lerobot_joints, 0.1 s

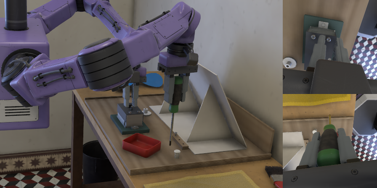R joints 132 58 67 109 -26 -117 -14, 453 -247 1074, 0 1 -100, -98 -20 0, 30. L joints 121 35 62 117 -48 -75 6, 418 66 937, 1 -14 -99, -100 -6 0, 18. Torso joints 711. Base. Camera 29 -1315 1486, 28 90 -34, 96 -27 7
{"right_j1.pos": 131.9, "right_j2.pos": 57.8, "right_j3.pos": 67.0, "right_j4.pos": 108.9, "right_j5.pos": -26.0, "right_j6.pos": -117.3, "right_j7.pos": -14.2, "right_grip.pos": 32, "left_j1.pos": 120.7, "left_j2.pos": 35.0, "left_j3.pos": 61.7, "left_j4.pos": 117.0, "left_j5.pos": -48.2, "left_j6.pos": -74.9, "left_j7.pos": 5.8, "left_grip.pos": 19, "t1.pos": 710.8, "forward.pos": 0.0, "left.pos": 0.0, "turn_left.pos": 0.0}

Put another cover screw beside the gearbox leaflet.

{"right_j1.pos": 131.9, "right_j2.pos": 57.7, "right_j3.pos": 67.0, "right_j4.pos": 108.8, "right_j5.pos": -26.0, "right_j6.pos": -117.3, "right_j7.pos": -14.2, "right_grip.pos": 0, "left_j1.pos": 119.3, "left_j2.pos": 34.2, "left_j3.pos": 60.9, "left_j4.pos": 116.6, "left_j5.pos": -50.2, "left_j6.pos": -73.2, "left_j7.pos": 5.8, "left_grip.pos": 19, "t1.pos": 710.8, "forward.pos": 0.2, "left.pos": 0.0, "turn_left.pos": 0.0}
